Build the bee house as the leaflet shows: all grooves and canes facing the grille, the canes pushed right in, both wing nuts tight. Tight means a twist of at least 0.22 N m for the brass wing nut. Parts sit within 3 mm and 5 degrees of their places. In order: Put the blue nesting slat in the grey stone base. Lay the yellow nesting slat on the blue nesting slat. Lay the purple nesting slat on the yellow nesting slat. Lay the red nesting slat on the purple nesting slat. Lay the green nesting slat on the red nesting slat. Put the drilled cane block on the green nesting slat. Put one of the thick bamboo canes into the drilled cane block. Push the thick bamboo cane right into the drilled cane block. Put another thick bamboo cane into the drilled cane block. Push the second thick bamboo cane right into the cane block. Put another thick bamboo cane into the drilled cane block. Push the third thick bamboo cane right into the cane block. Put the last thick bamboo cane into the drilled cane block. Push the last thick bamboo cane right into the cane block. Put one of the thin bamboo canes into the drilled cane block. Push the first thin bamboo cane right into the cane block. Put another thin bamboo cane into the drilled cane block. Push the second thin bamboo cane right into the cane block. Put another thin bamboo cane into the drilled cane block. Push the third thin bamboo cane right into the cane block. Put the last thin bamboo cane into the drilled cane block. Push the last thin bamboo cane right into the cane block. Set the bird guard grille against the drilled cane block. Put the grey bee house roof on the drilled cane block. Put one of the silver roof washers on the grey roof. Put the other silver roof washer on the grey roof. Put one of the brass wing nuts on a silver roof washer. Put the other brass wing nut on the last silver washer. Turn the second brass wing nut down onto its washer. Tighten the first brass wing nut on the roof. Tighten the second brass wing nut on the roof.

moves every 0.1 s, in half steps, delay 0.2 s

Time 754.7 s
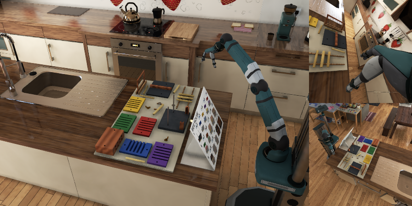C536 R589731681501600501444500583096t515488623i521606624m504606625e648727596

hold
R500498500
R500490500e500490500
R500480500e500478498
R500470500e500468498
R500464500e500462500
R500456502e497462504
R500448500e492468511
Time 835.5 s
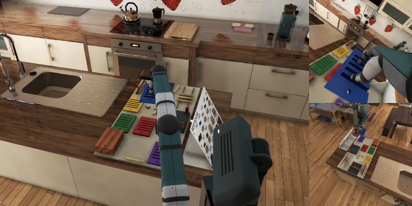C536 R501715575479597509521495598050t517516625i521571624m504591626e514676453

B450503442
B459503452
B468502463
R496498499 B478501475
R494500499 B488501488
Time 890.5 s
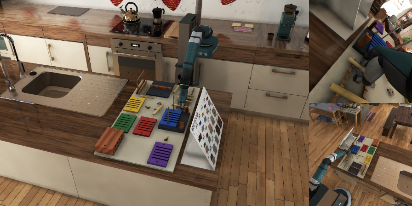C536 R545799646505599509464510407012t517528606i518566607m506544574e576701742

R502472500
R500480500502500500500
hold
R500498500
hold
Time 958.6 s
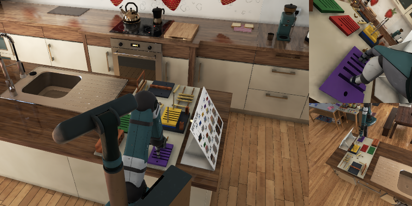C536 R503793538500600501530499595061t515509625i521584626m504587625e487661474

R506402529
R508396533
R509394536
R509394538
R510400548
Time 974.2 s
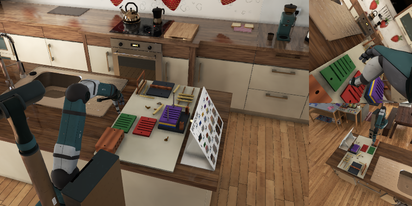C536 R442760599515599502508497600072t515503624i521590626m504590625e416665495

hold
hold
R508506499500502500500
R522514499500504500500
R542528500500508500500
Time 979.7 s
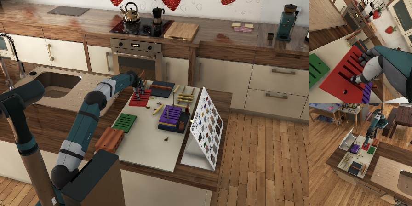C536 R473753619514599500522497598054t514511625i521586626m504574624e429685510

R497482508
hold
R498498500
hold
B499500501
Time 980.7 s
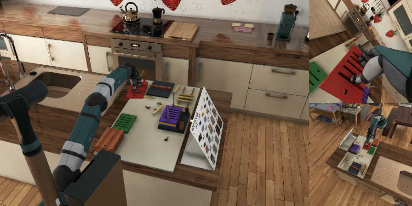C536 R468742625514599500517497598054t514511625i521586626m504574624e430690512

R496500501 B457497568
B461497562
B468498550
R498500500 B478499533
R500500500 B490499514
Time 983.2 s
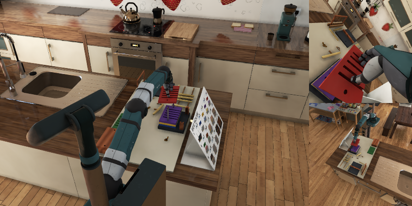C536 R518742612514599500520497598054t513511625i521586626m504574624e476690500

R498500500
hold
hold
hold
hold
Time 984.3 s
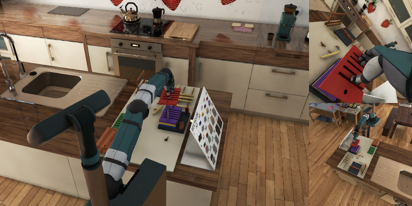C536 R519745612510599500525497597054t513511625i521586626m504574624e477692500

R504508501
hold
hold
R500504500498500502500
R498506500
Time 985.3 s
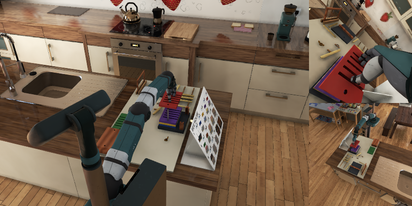C536 R521752612505600499533500595054t513511625i521586626m504574624e479697502

R500506500e500506500
R500516500e500514500
R500518500e500518498
Re502514498
hold
hold
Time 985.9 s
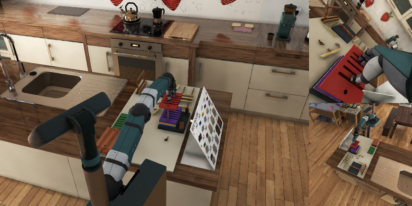C536 R522755612505600499533500595054t513511625i521586626m504574624e479699502

hold
hold
R500504500
R500514498e500512498
R500530498e500528498
R500544500e500540498
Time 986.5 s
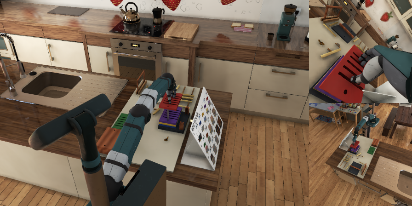C536 R522755612505600499533499595054t513511625i521586626m504574624e479700502

R498548500e500540500
R498544500e500540500
R500540500e500540500
R500536500e500538500
R500536500e500536498
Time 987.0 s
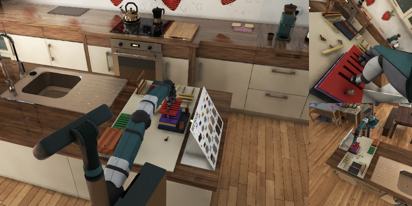C536 R521766612505600499533499595054t513511625i521586626m504574624e479709502

R500536500e500536498
R500532498e500534498
R500530498e500536498
R500524500e500536498
Re500524500
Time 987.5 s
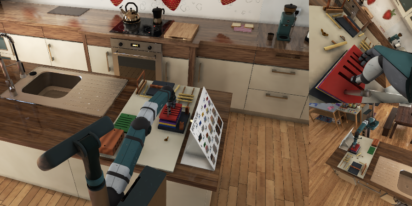C536 R522775612505600499533499595054t513511625i521586626m504574624e479719502

hold
hold
hold
Rt503517498i500486499m500501500
Rt502506500i500493500m500507501
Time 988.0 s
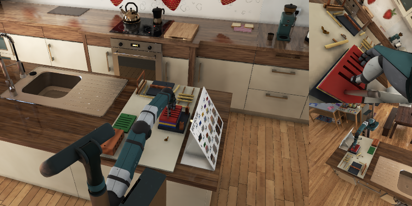C536 R522779612505600499533499595054t513511625i521586626m504574624e479724502

Rt502496500i500501500m500513501
Rt501492500i499503500m500513501
Rt501491499i499504499m500509500
Rt500495500
Ri500501500
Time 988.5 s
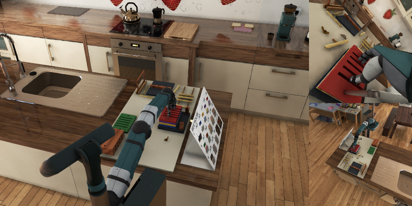C536 R522779612505600499533499595063t515508625i521587626m504586625e479724502

hold
Rt500498500
hold
Rt500497500
hold
Rt501496499
R498498498
R498486498e498480498
R500468500e500466498
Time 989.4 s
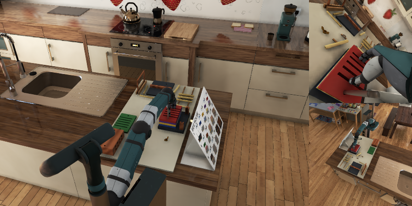C536 R522779612505600499533500595070t515505624i521590626m504590625e479724502

R500454500t500501500e500456500
R500446500e500456500
R500448500e500456500
R500452500e500456500
R500456500e500456500
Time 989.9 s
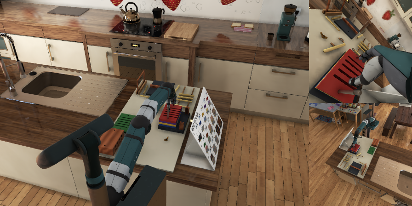C536 R521768612505600499533499595072t516503624i521590626m504590625e479716502

R500456500e500456500
R500458500e500456500
R500456500e500456500
R500462500e500456500
R500472500e500460500
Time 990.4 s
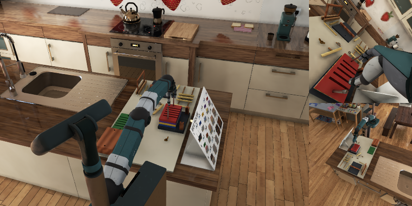C536 R521756612505600499533499595072t516503624i521590626m504590625e479704502

Re500478500
hold
hold
hold
hold
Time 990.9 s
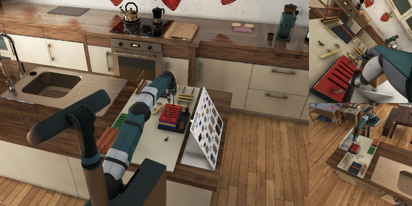C536 R521752612505600499533500595072t516503624i521590626m504590625e479696502

R499492490502502500500
R497486475
R493476451502504502500
R489470430501508504500
R486476409501510504500
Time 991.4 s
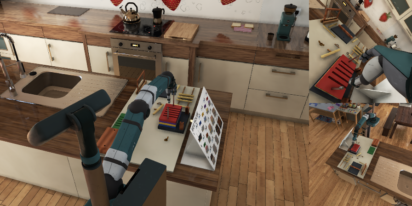C536 R521751610505600500534499594072t516503624i521590626m504590625e478691500

R486486397501510504500
R486496393499510504500
R486506393499510504500
R485526399499512504500
R489544406499512504500
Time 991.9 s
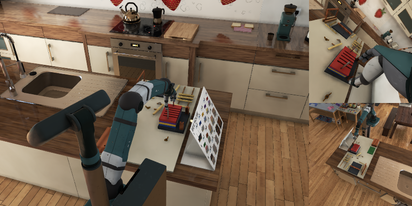C536 R518746586502600502541497591072t516503624i521590626m504590625e473667481

R492568422499510504500
R494584441499508504500
R494588457
R496578467500504502500
R497558475
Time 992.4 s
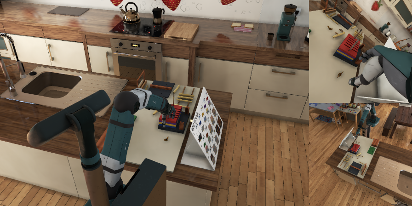C536 R514762562498600503550498586072t516503624i521590626m504590625e470659470

R500536484
R501516492
R500506498
R500500500500500500500
hold
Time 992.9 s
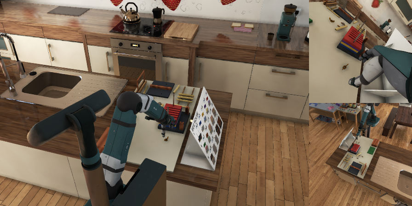C536 R514773558498600503552498586072t516503624i521590626m504590625e472661473

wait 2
B500500505
B500500519
R498500500 B500500538
B500500551
R498500500 B500500553
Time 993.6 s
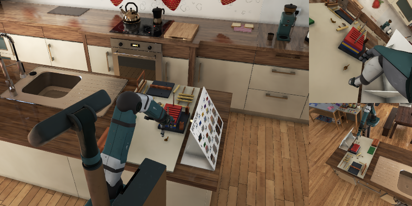C536 R511773559498600503550498587072t516503624i521590626m504590625e471661473

B500500545
B501500529
B503500512
R502500500 B512500503
B526500503
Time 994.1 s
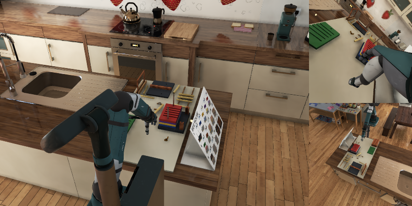C536 R488773565497600503535498594072t516503624i521590626m504590625e463661474

B541500510
B551501515
B557502516
B559502515
B557502512
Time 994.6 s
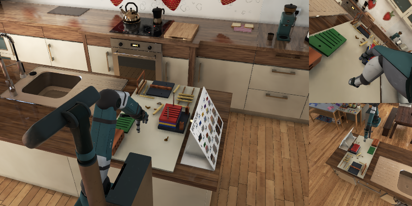C536 R472773570497600503535498594072t516503624i521590626m504590625e447661479

B550502510
B539502508
B524502505
B510501501
hold
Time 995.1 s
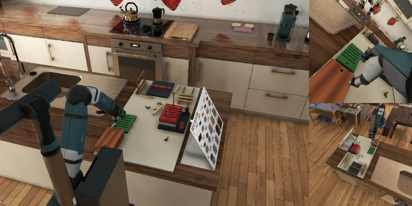C536 R442773578498600503531498595072t516503624i521590626m504590625e419661486

hold
hold
hold
hold
R502500502 B500500500
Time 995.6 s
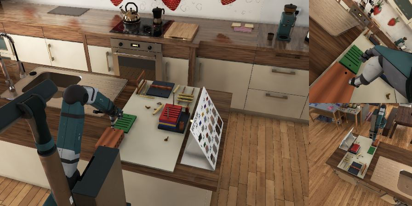C536 R437773579497600503531498595072t516503624i521590626m504590625e416661487

R503504508
R505510521
R511518542
R514526560
R518534575
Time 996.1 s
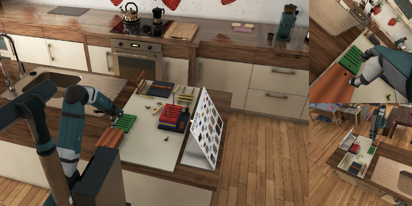C536 R438774581497600503531498595072t516503624i521590626m504590625e417663489

R521536584
R522534580
R519530569
R512522548
R506512529
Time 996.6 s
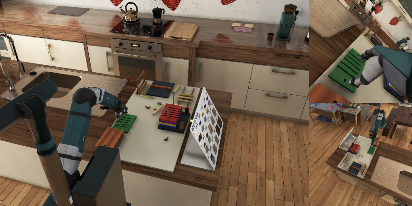C536 R443783601497600502531499595072t516503624i521590626m504590625e421677503

R504504513
R501500504
R500500500500500500500
hold
R500500500
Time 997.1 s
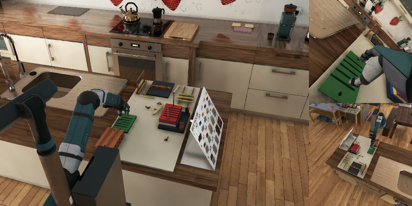C536 R444786608497600502531499595072t516503624i521590626m504590625e422683508

R500502500
R500510500
R500520500
R500532500
R500536498
R500532498
R500524500
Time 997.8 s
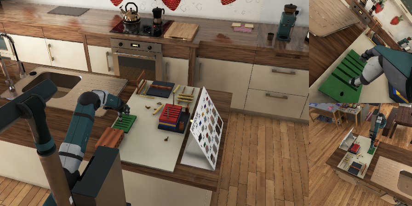C536 R445789608497600502531499595072t516503624i521590626m504590625e422686510

R500512500
hold
Rt499501501
R500506500t499501501
Rt499509501i500495500m500494500
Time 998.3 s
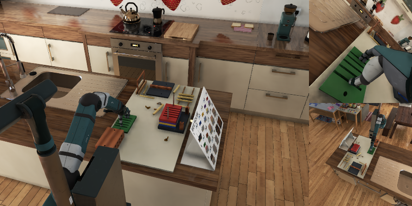C536 R445795608497600502531499595072t516503624i521590626m504590625e423688511

Rt500512500i500489500m500488500
Ri500489500m500488500
R500504500t500505500i500496500m500501500
Rt500504500m500499500
Rt500512499i500493499m500496499
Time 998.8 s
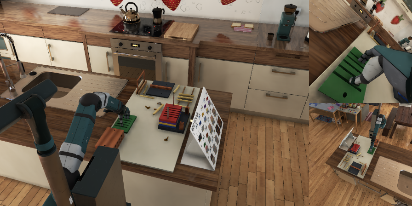C536 R445795608497600502531499595063t515506625i521582626m504585625e423688511

R500506498t501520499i500487499m500493499
Rt501522498i500486498m500492499
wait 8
R500496500
R498490498
R498484500
R498482500
R500486500
hold
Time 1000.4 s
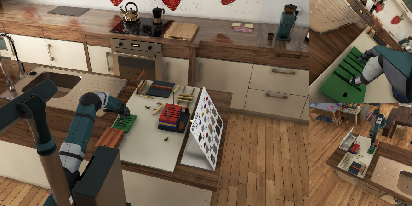C536 R445793608497600502531499595063t515506624i521583625m505586625e423687511

R500498500
hold
R500496500
R498486500500498498500
R496470501
R490444503500496500500
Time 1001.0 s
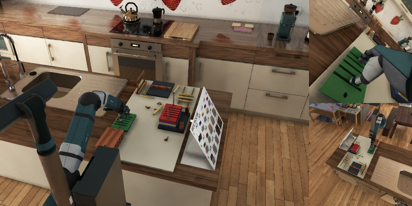C536 R445791608497600502530499595063t515506624i521583625m505586625e423686510

R485420504500496498500
R483402506498494498500
R483394506498494498500
R483392508500494498500
R481392506498494498500
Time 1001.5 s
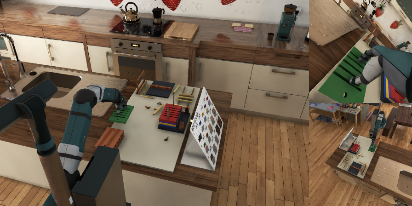C536 R442775609499600502527498596063t515506624i521583625m505586625e420678505

R481390507498494498500
R481390507498494498500
R481392507500494498500
R481392506500494498500
R481392506498494498500
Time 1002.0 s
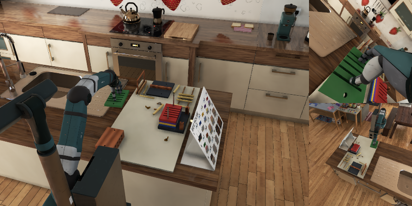C536 R437746611501600501521499598063t515506624i521583625m505586625e416670498

R481390507498494498500
R483400508500494498500
R485412506500496498500
R490436503
R494460503500498500500
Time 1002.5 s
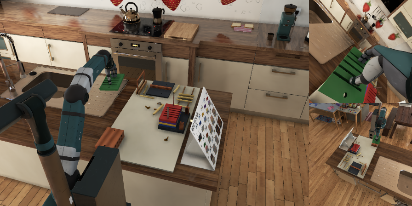C536 R432715613503600501515498599063t515506624i521583625m505586625e414667496

R496482501
R498494500
hold
hold
hold
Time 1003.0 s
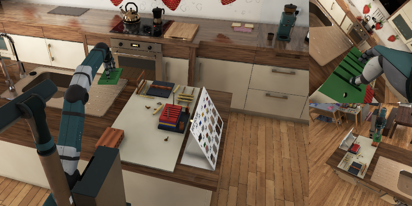C536 R431708613503600501514498599063t515506624i521583625m505586625e414668497

B494500497
R500498500 B482500492
B470500486
B459501480
B449501475
B442501474
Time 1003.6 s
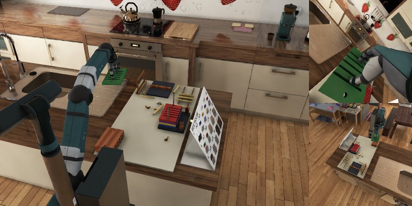C536 R441707611503600501516498599063t515506624i521583625m505586625e422668495

R502498498 B438502471
B435502468
B435502470
B439501473
B445501475
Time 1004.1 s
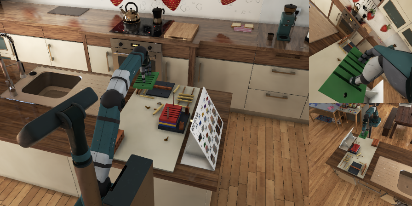C536 R489707598503600501527498596063t515506624i521583625m505586625e457668485

B453501478
B463501481
B474501488
B486500495
R494500501 B495500501
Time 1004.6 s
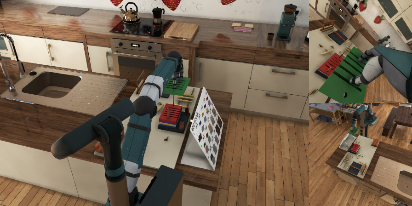C536 R527707584503600501534498594063t515506624i521583625m505586625e488668473

B495500504
B490500507
B483500511
B477500516
B472500521
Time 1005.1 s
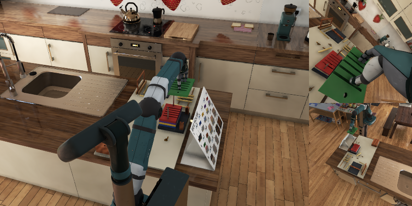C536 R534708581503600501535498594063t515506624i521583625m505586625e493668470

B467499524
B462499528
R500498498 B457499530
B453499532
B448498536
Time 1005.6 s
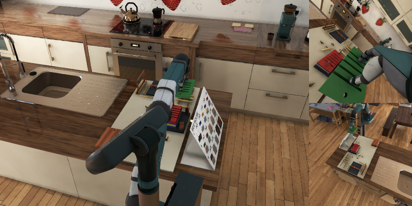C536 R535707577503600501527498596063t515506624i521583625m505586625e503668464

B444498540
B441498541
B437498543
B434497546
R500500500 B432497548
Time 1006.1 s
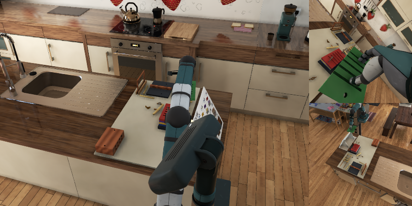C536 R538707571503600501514498599063t515506624i521583625m505586625e521668455

B430497548
B428497549
B427496551
B426496552
B425496551
